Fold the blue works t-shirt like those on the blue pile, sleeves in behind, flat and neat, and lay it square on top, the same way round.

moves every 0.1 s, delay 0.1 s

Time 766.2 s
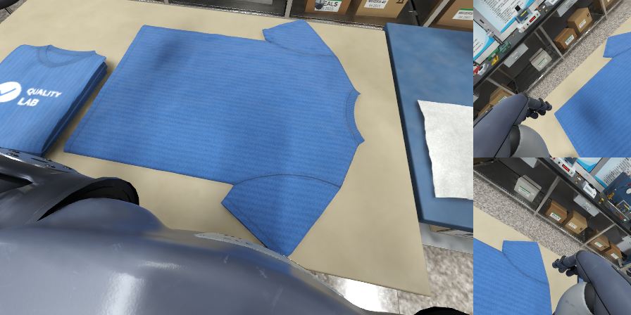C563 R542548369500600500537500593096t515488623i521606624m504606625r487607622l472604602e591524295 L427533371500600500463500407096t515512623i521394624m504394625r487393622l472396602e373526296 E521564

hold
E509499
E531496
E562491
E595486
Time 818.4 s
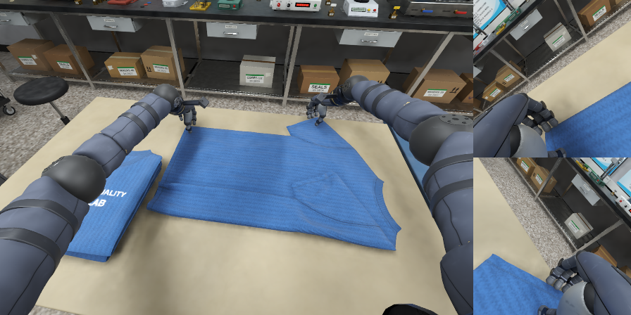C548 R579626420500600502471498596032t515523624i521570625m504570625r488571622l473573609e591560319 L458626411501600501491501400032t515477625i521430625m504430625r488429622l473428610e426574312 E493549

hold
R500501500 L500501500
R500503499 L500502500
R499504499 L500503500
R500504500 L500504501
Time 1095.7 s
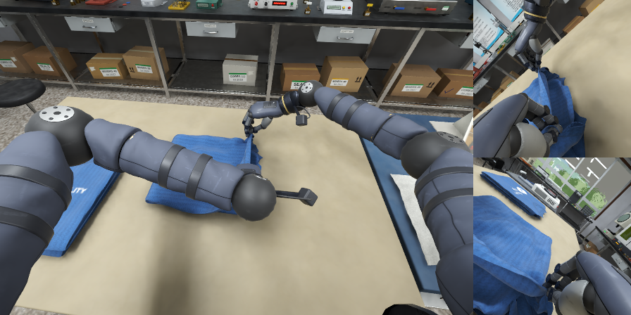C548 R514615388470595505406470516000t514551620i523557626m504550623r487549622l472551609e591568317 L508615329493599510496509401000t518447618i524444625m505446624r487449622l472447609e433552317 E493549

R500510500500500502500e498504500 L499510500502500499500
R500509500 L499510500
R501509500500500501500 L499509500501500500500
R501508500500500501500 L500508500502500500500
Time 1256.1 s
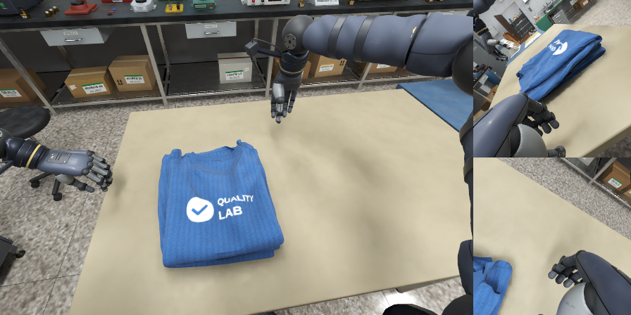C548 R532591380496590456507544589056t515511624i521582625m504582625r487583622l472585609e585524319 L405616336517598502402518489026t515474624i521433626m504432625r488432621l472430609e364556261 E493549

R517496490503498500500t500497500i500504500m500503500r500503500l500503500
R516497490503498500500
R515498491503498500500t500497500i500503500m500503500r500503500l500502500
R514499491503498499500i500502500
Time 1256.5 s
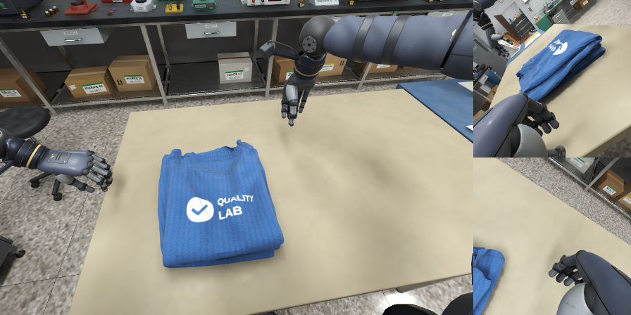C548 R540590376498592461504539592062t515508624i521586625m504585625r487586622l472589609e595523314 L405616336517598502402518489026t515474624i521433626m504432625r488432621l472430609e364556261 E493549

R514499491t500497500i500503500m500503500r500503500l500502499
R512499492502499500500e513498490
R510499493502499500500e511498491
R506499496501499500500l500503499e506497494
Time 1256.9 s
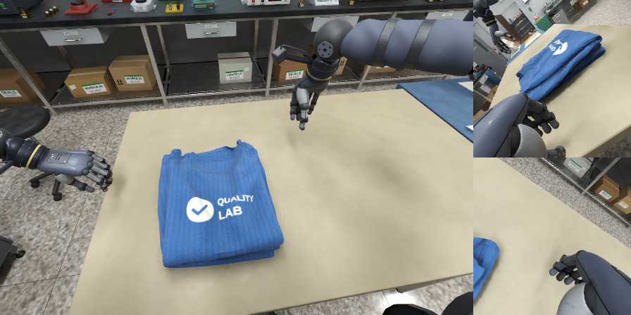C548 R545589372499594465503535594068t514506624i521589625m503588625r487589622l472589609e602522309 L405616336517598502402518489026t515474624i521433626m504432625r488432621l472430609e364556261 E493549

R502500499e502499498
hold
hold
Li500499500
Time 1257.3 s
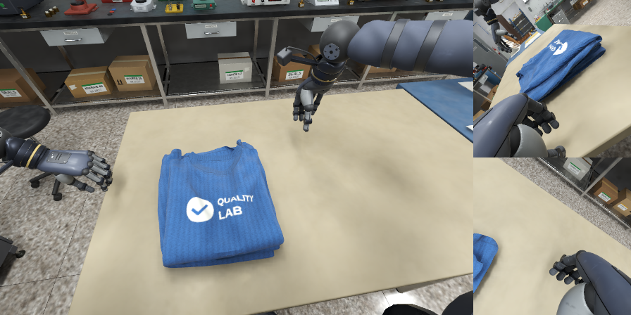C548 R547589371499594466502534594069t514505624i521589625m503589625r487589622l473590609e603522307 L405616336517598502402517489026t515474624i521433626m504432625r488432621l472430609e364556261 E493549

Lt515495500i500487501m499495502r500499500
Lt539477492i502464497m499476504r499488502l499495501
Lt550457477i504438483m499442497r498467501l495483498
Lt538443462i505440474m500429482r496440488l490463490
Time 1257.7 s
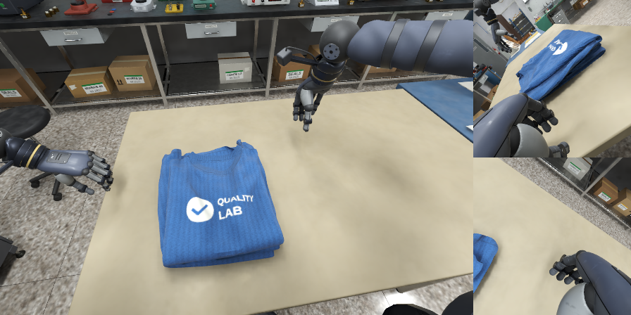C548 R547589371499594466502534594069t514505624i521589625m503589625r487589622l473591609e603522307 L405616336517598502402517489031t530469624i522420626m504425628r487430622l472430609e364556261 E493549

Lt505440455i503460476m501440472r496442480l490459483
Li502483485m501468477l493468482
Lt490482485i501494493m501487488r499483488
Lt491495499i500497496r499490491l499493493
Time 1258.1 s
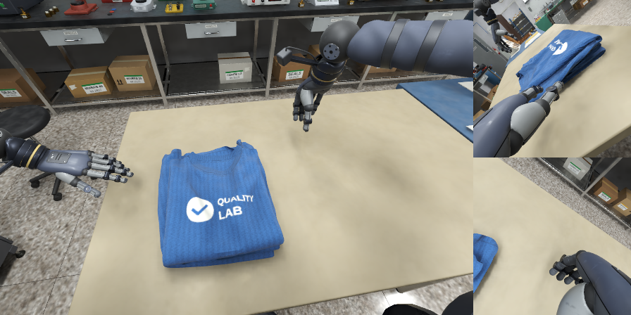C548 R547589371499594466502534594069t514505624i521589625m503589625r487589622l473591609e603522307 L405616336517598502402517489031t564401576i526360601m504350606r483365607l462387595e364556261 E493549

Lt496499500r500493493l499494494
L501504499501500499500
L502508498502500499500
L502511497502500499500
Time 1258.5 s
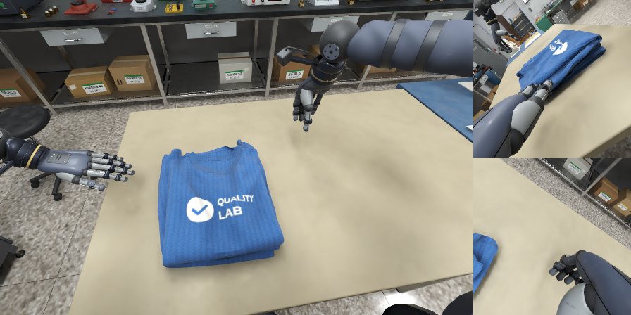C548 R547589371499594466502534594069t514505624i521589625m503589625r487589622l473591609e603522307 L405617336518598502402518489030t555396574i527357597m504346602r482355598l460377586e363556260 E493549

L503511497502500498500
L504511497503499498500
L505511497503499498500
L506511498503500497500
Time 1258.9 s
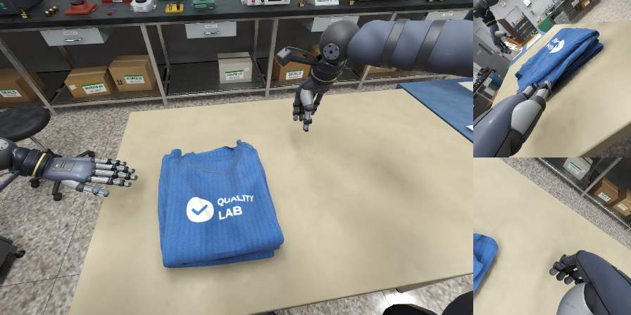C548 R547589371499594466502534594069t514505624i521589625m503589625r487589622l473591609e603522307 L406622335520598506403521490030t555396574i526357597m504346602r483355597l460377585e363558259 E493549

L506510498503500497500
L507510499503499498500e500501499
L507509499503499498500
L508507499503499498500
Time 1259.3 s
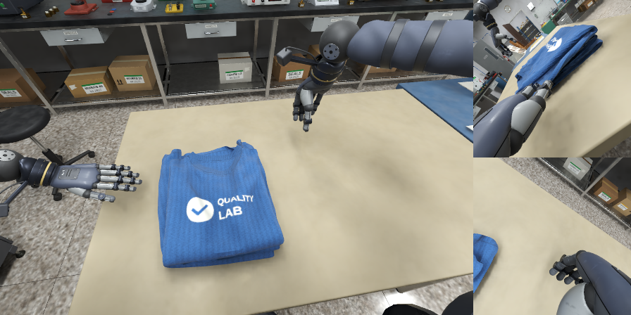C548 R547589371499594466502534594069t514505624i521589625m503589625r487589622l473591609e603522307 L409627334524597510404525490030t555396574i526357597m504346602r483355597l460377585e363559258 E493549

L508507498503499498500
L508506499502500498500
L508505500
L509504501501500499500
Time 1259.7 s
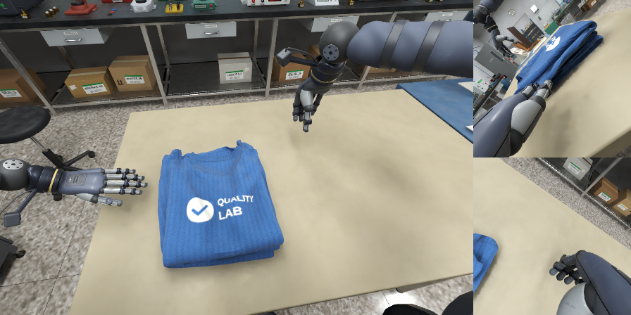C548 R547590371499594466502534594069t514505624i521589625m503589625r487589622l473591609e603522308 L413630334527595514405528490030t555396574i526357597m504346602r483355597l460377585e363561257 E493549

L510503501
L510502500
L509501500
L507501501
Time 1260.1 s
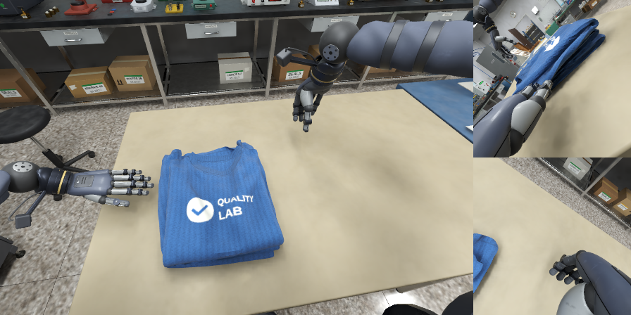C548 R547590371499594466502534594069t514505624i521589625m503589625r487589622l473591609e603522307 L417631334528595515405529490030t555396574i526357597m504346602r483355597l460377585e364562258 E493549

L505501501
L505500501
L506500501
L507500501
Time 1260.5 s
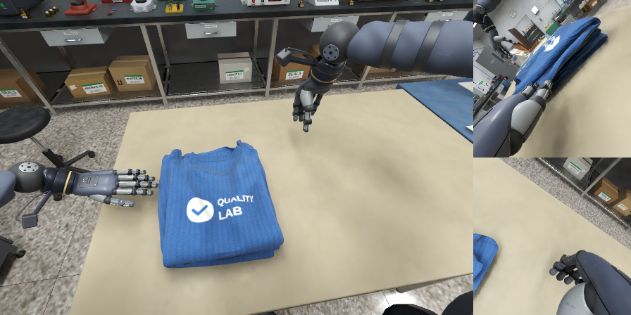C548 R547590371499594466502534594069t514505624i521589625m503589625r487589622l473591609e603522307 L419632334528595515405529490030t555396574i526357597m504346602r483355597l460377585e364562259 E493549

L507500501
L507500501
L507500501
L508500501
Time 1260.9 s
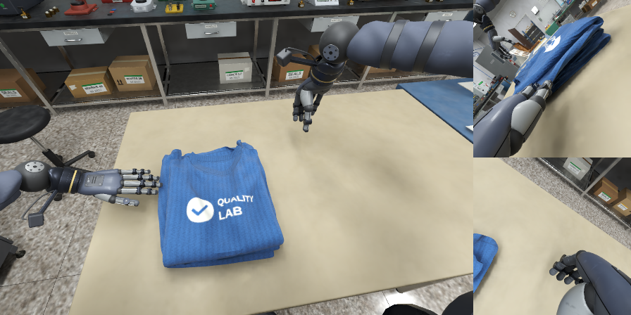C548 R547590371499594466502534594069t514505624i521589625m503589625r487589622l473591609e603522307 L422632335528595515405529490030t555396574i526357597m504346602r483355597l460377585e364563260 E493549

L508500501
L508500501
L507500501e501497506
L507500501e501497506
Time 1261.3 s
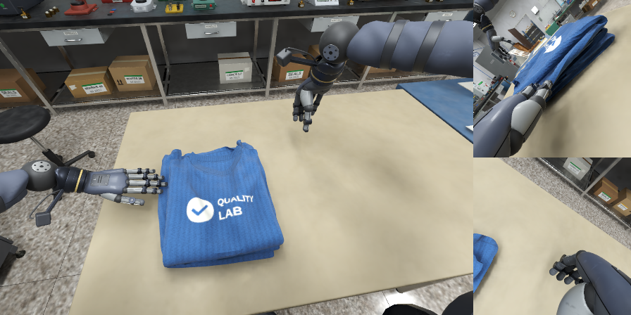C548 R547590371499594466502534594069t514505624i521589625m503589625r487589622l473591609e603522307 L426632335528595515405529490030t555396574i526357597m504346602r483355597l460377585e365563261 E493549

L507499502
L507500501
L506500501
L505500501
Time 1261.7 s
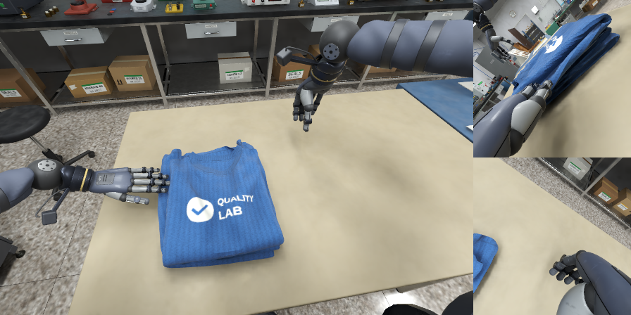C548 R547589371499594466502534594069t514505624i521589625m503589625r487589622l473591609e603522307 L429631336528595515405529490030t555396574i526357597m505346602r483355597l460377585e365562263 E493549

L505499501
hold
hold
hold
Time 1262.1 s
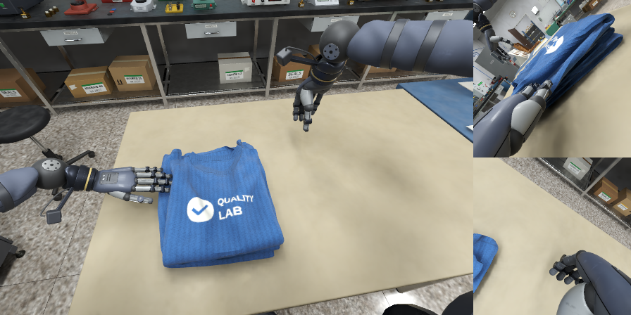C548 R547589371499594466502534594069t514505624i521589625m503589625r487589622l473591609e603522307 L431631336528595515405529490030t555396574i526357597m505346602r483355597l460377585e366562263 E493549

hold
L500502500
L500504500
L501504500
L501503500
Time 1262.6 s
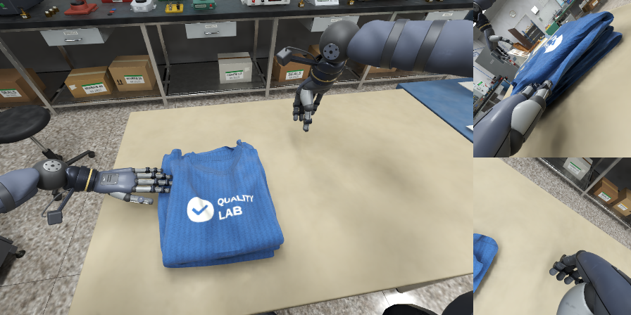C548 R547589371499594466502534594069t514505624i521589625m503589625r487589622l473591609e603522307 L431632336528595515405529490030t555396574i526357597m505346602r483355597l460377585e366563264 E493549

L502501500
L503500500
L504500500
L505501501
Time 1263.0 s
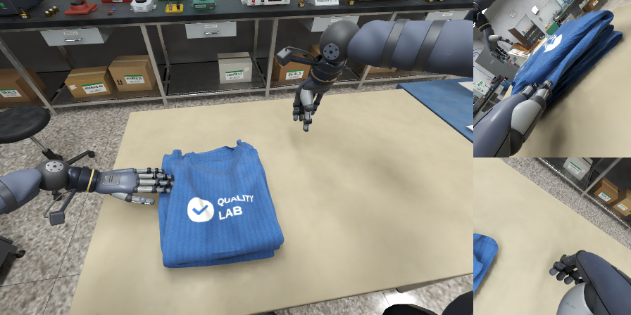C548 R547589371499594466502534594069t514505624i521589625m503589625r487589622l473591609e603522307 L432633336528595515405530490030t555396574i526357597m505346602r483355597l460377585e366563264 E493549

L506501501
L506500501
L505500501m500501500
L505500501
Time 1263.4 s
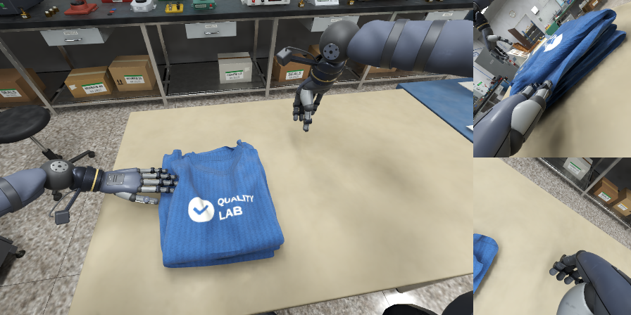C548 R547589371499594466502534594069t514505624i521589625m503589625r487589622l473591609e603522307 L434633337528595515405529490030t555396574i526357597m505346602r483355597l460377585e366564265 E493549

L505500501
L505500500m500499500
L505500500
L505500501
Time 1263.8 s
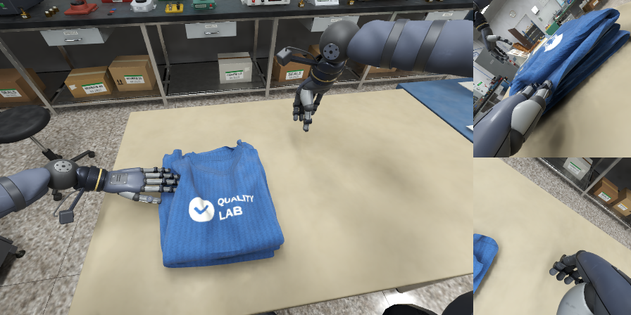C548 R547589371499594466502534594069t514505624i521589625m503589625r487589622l473591609e603522307 L436633337528595515405530490030t555396574i526357597m505346601r483355597l460377585e367564266 E493549

L504499501
L504499501m499500500
L504500501m499500499
L503500500
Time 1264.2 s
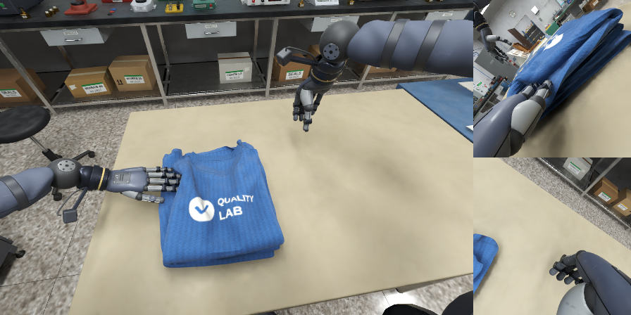C548 R547589371499594466502534594069t514505624i521589625m503589625r487589622l473591609e603522307 L438633337528595515405529490030t555396574i526357597m504346602r483355597l460377585e367564267 E493549

hold
hold
L500500500m500500501
hold
hold
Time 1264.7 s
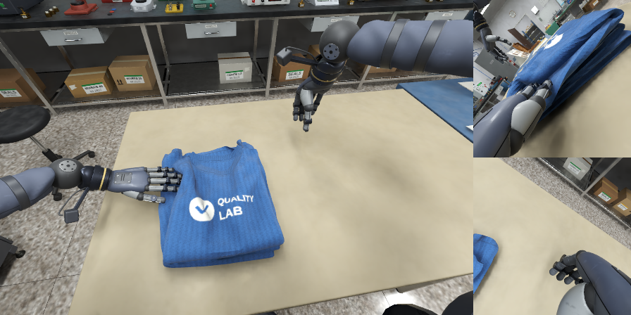C548 R547589371499594466502534594069t514505624i521589625m503589625r487589622l473591609e603522307 L439633337528595515405529490030t555396574i526357597m504346601r483355597l460377585e367564267 E493549

Lm501500500
Lm501501500
L499499500
L497497499
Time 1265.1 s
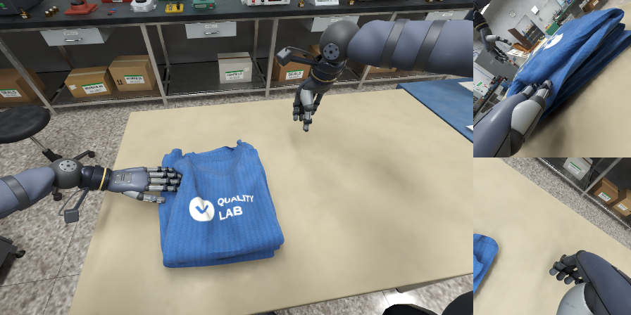C548 R547589371499594466502534594069t514505624i521589625m503589625r487589622l473591609e603522307 L439633337528595515405529490030t555396574i526357597m504347602r483355597l460377585e367564267 E493549

L494496499
L493496499
L492498499
L492499499
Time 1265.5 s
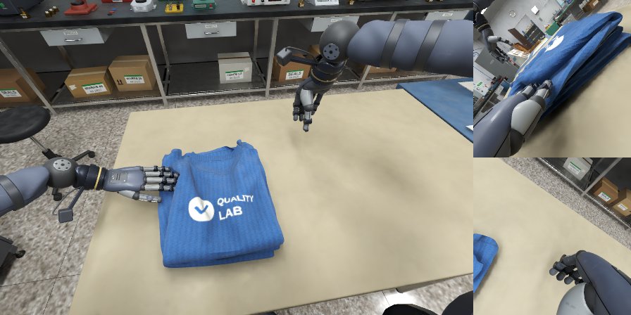C548 R547589371499594466502534594069t514505624i521589625m503589625r487589622l473591609e603522307 L436631337528595515405529490029t555396574i526357597m505347602r483355597l460377585e367564266 E493549

L492500498
L491500498
L491500498
L491500498
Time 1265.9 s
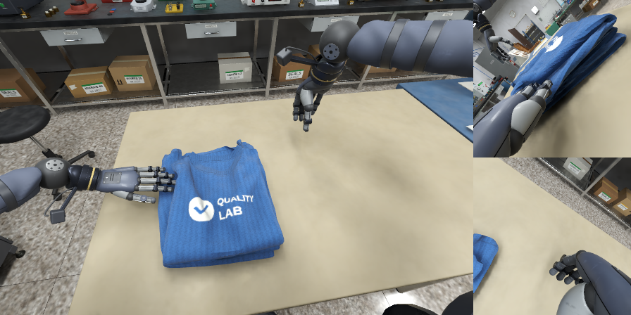C548 R547589371499594466502534594069t514505624i521589625m503589625r487589622l473591609e603522307 L432631336528595515405529490029t555396574i526357597m505347602r483355597l460377585e366563264 E493549

L492500499
L493500499
L496502499
L498504499
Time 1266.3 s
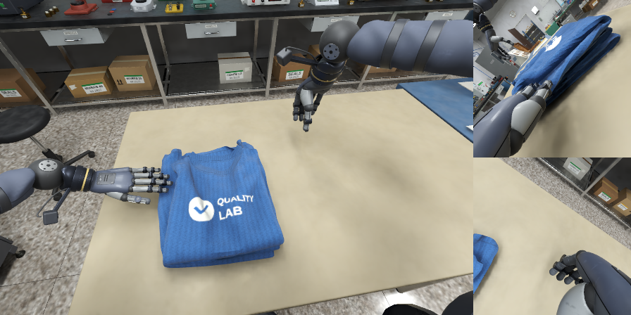C548 R547589371499594466502534594069t514505624i521589625m503589625r487589622l473591609e603522307 L429631336528595515405529490029t555396574i526357597m505347602r483355597l460377585e365563262 E493549

L500504500
L500505500e501499504
L500505500
L500503500
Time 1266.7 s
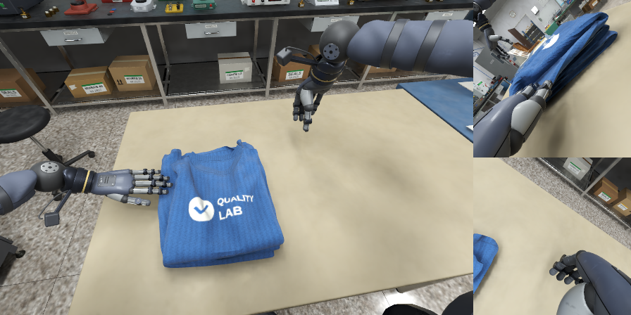C548 R547589371499594466502534594069t514505624i521589625m503589625r487589622l473591609e603522307 L429634336528595515405529490030t555396574i526357597m505347602r483355597l460377585e365563263 E493549

L501502500
L502501500
L503501501
L505501501
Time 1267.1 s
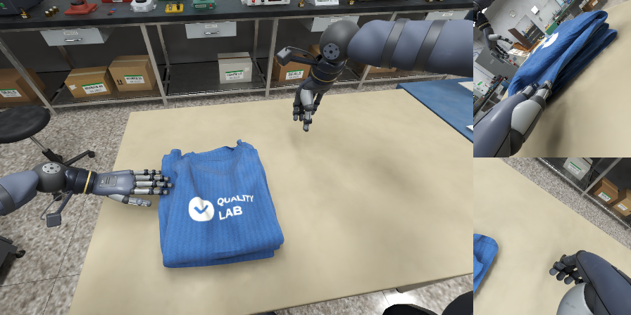C548 R547589371499594466502534594069t514505624i521589625m503589625r487589622l473591609e603522307 L429634336528595515405529490030t555396574i526357597m505347601r483355597l460377585e366564263 E493549

L507500501
L508500501
L508500501
L508500501m499500501
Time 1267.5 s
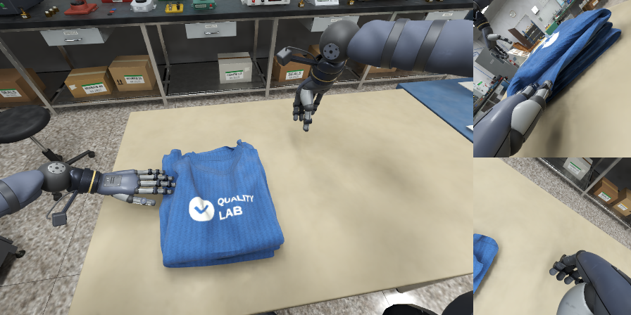C548 R547589371499594466502534594069t514505624i521589625m503589625r487589622l473591609e603522307 L432634336528595515405530490030t555396574i526357597m505347601r483355597l460377585e366564264 E493549

L507500501
L506500501
L506500501i501500500
L506500501
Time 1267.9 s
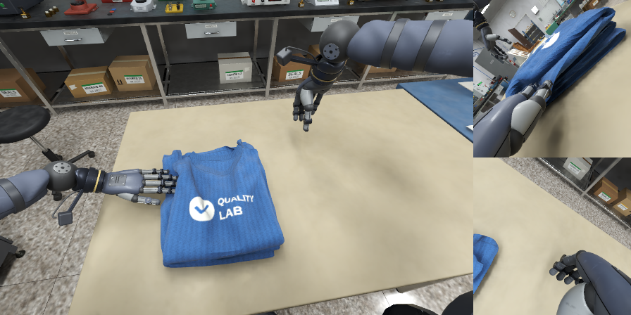C548 R547589371499594466502534594069t514505624i521589625m503589625r487589622l473591609e603522307 L435634337528595515405530490030t555396574i526357597m504346602r483355597l460377585e367564266 E493549

L505500501
L505500501
L505500501
L505500501m501500500
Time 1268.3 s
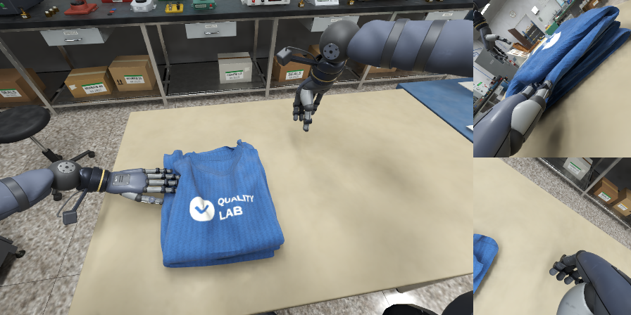C548 R547589371499594466502534594069t514505624i521589625m503589625r487589622l473591609e603522307 L438634337528595515405530490030t555396574i527357597m504346602r483355597l460377585e367565267 E493549

L504500500500500501500
L504500500
Lm500501500
L501500500i500500501
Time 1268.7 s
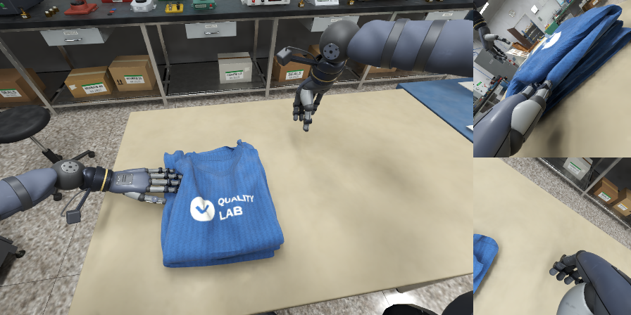C548 R547589371499594466502534594069t514505624i521589625m503589625r487589622l473591609e603522307 L439634337528595515405529490030t555396574i527357597m505346602r483355597l460377585e368565267 E493549

hold
hold
hold
hold
L501498500i499500500m500499500
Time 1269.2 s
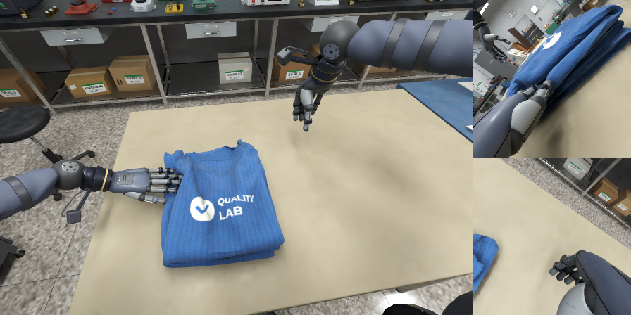C548 R547589371499594466502534594069t514505624i521589625m503589625r487589622l473591609e603522307 L439634337528595515405529490030t555396574i527356597m505347602r483355597l460377585e368565268 E493549

L501495500
L501494500
L500494500
L498494500
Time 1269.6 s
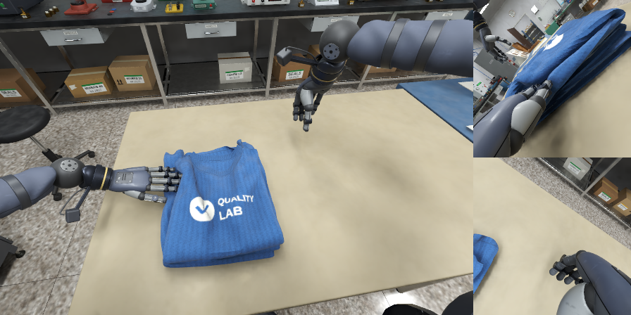C548 R547589371499594466502534594069t514505624i521589625m503589625r487589622l473591609e603522307 L440632337527595515405529490030t555396574i526356597m505346602r483355597l460377585e367564267 E493549

L496494500i501500500
L494495499
L493495498
L492496498
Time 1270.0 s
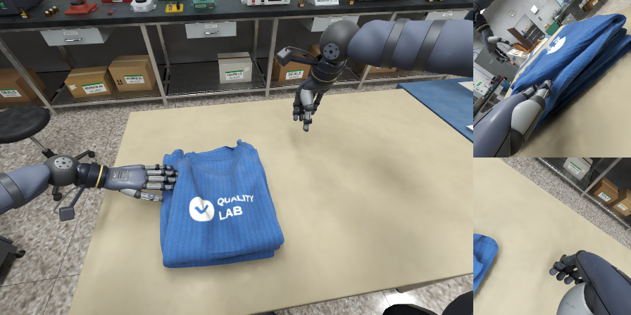C548 R547589371499594466502534594069t514505624i521589625m503589625r487589622l473591609e603522307 L438630337527595515405529490030t555396574i527356597m505346602r483355597l460377585e367563266 E493549

L491497499
L491499499
L490499498e498495497
L490499498
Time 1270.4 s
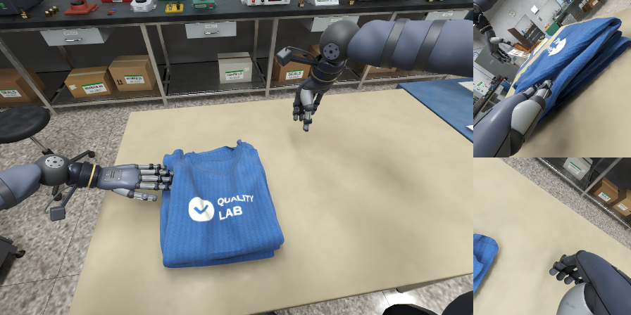C548 R547589371499594466502534594069t514505624i521589625m503589625r487589622l473591609e603522307 L434629336527595515405529490030t555396574i527356597m505346602r483355597l460377585e366562264 E493549

L489498498
L489498497
L489498498
L490498498
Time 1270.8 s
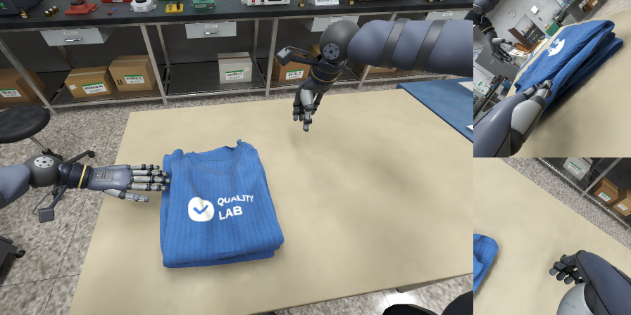C548 R547589371499594466502534594069t514505624i521589625m503589625r487589622l473591609e603522307 L429628335527595515405529490030t555396574i527356597m505346602r483355597l460377585e365561262 E493549

L490498499
L490497499
L490497498
L491497498
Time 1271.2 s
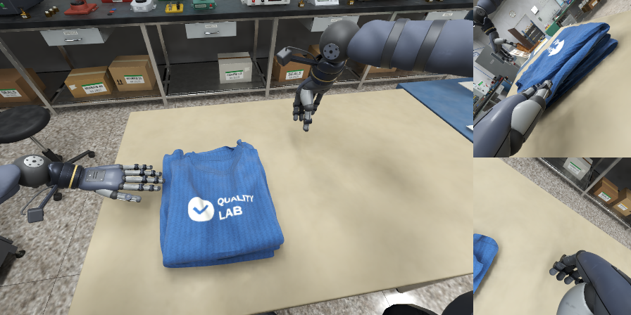C548 R547589371499594466502534594069t514505624i521589625m503589625r487589622l473591609e603522307 L424627335527595515405529490030t555396574i527356597m505346602r483355597l460377585e364560260 E493549

L491497498
L491496498
L491496498
L492496499
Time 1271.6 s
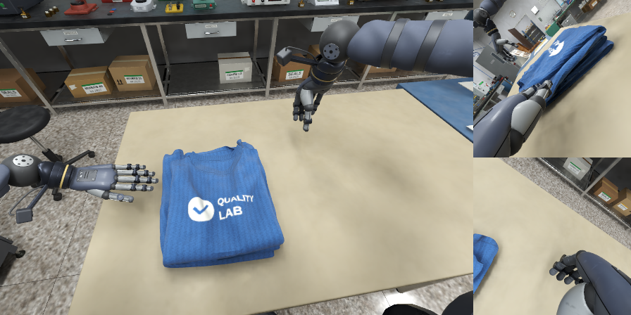C548 R547589371499594466502534594069t514505624i521589625m503589625r487589622l473591609e603522307 L420625334527595515405529490030t555396574i527356597m505346602r483355597l460377585e363559258 E493549

L492497499
L492497499
L493497498
L494497499
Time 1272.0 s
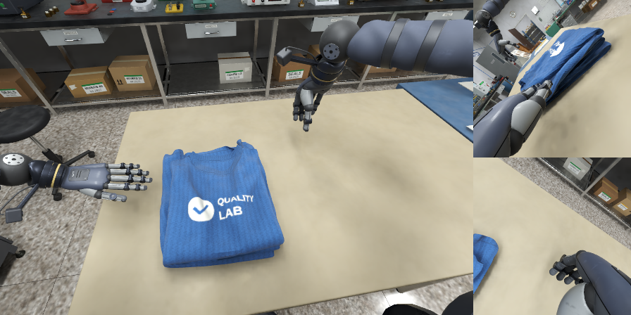C548 R547589371499594466502534594069t514505624i521589625m503589625r487589622l473591609e603522307 L417624334527595515405529490030t555396574i527356597m505346602r483355597l460377585e363559256 E493549

L494497499
L495497499
L496497499
hold
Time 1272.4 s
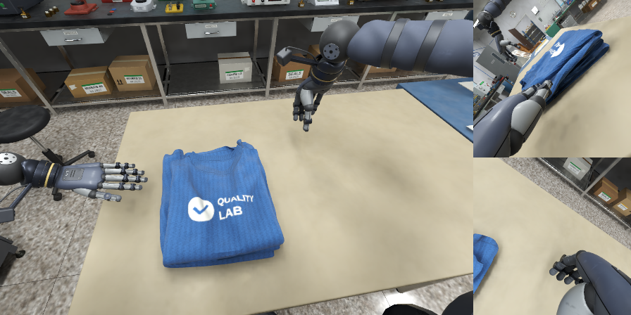C548 R547589371499594466502534594069t514505624i521589625m503589625r487589622l473591609e603522307 L414623333527595515405529490030t555396574i527356597m505346602r483355597l460377585e362558255 E493549

L499499500
hold
hold
L504499499
L508497498
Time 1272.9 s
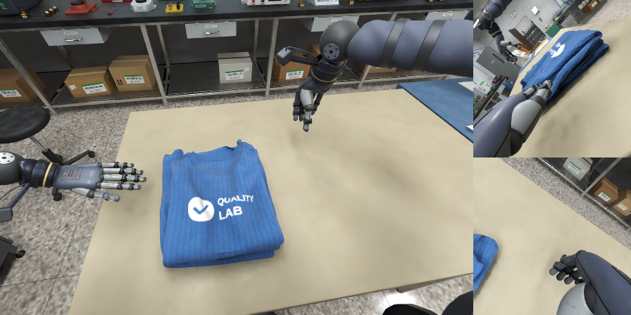C548 R547589371499594466502534594069t514505624i521589625m503589625r487589622l473591609e603522307 L414622333527595515405529490030t555396574i527356597m505346602r483355597l460377585e362558255 E493549

L511495498
L512495498
L512495498
L512495498
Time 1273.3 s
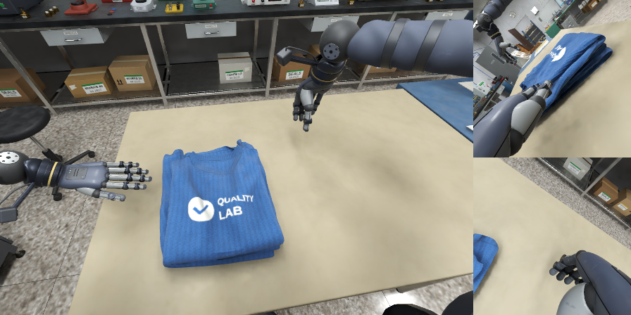C548 R547589371499594466502534594069t514505624i521589625m503589625r487589622l473591609e603522307 L419621332527595515405529490030t555396574i527356597m505346602r483355597l460377585e362558255 E493549

L514496497
L515496497e500496502
L516496497
L516497498
